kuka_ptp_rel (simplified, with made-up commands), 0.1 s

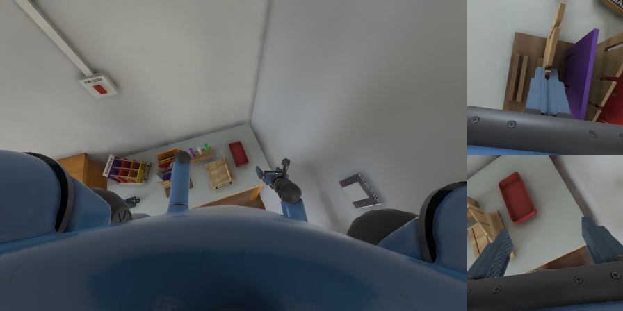R joints -11 -33 131 4 -55 -172, 376 -143 203, 66 19 -73, 10 -98 -16, 94. L joints 9 -8 96 -28 -97 -73, 327 361 75, -23 44 -87, 89 45 0, 4. Torso joints 819. Base. Camera 92 4 924, 44 3 -90, 7 -100 0

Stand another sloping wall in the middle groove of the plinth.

L: PTP_REL {A1 -0.01, A2 -0.12, A3 1.06, A4 -0.06, A5 -0.83, A6 -0.45}
L: GRIP(0.0)
